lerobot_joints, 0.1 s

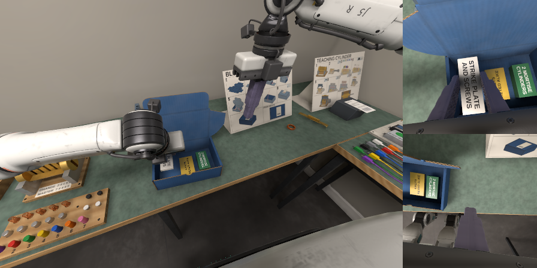R joints 117 50 -97 101 -71 101 -127, 439 -251 1093, 0 0 -100, -3 -100 0, 0. L joints 83 20 -85 118 -125 98 -88, 456 26 962, 50 -1 -87, -3 -100 0, 41. Torso joints 371. Base. Head -15 45. Camera 148 -21 1343, 68 -18 -71, -26 -97 0
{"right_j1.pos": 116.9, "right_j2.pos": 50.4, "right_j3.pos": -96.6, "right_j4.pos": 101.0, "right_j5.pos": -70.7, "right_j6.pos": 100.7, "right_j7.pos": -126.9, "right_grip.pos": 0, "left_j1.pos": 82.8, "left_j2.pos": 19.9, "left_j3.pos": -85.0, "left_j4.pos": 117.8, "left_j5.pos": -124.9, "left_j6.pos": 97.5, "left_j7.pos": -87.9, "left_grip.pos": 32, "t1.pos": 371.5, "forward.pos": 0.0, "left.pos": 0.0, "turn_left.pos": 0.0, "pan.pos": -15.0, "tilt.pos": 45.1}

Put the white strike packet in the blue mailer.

{"right_j1.pos": 116.9, "right_j2.pos": 50.4, "right_j3.pos": -96.6, "right_j4.pos": 101.1, "right_j5.pos": -70.7, "right_j6.pos": 100.7, "right_j7.pos": -126.9, "right_grip.pos": 0, "left_j1.pos": 80.5, "left_j2.pos": 20.3, "left_j3.pos": -87.7, "left_j4.pos": 117.5, "left_j5.pos": -128.3, "left_j6.pos": 95.4, "left_j7.pos": -87.2, "left_grip.pos": 1, "t1.pos": 371.4, "forward.pos": -0.1, "left.pos": 0.0, "turn_left.pos": 0.0, "pan.pos": -15.0, "tilt.pos": 45.1}
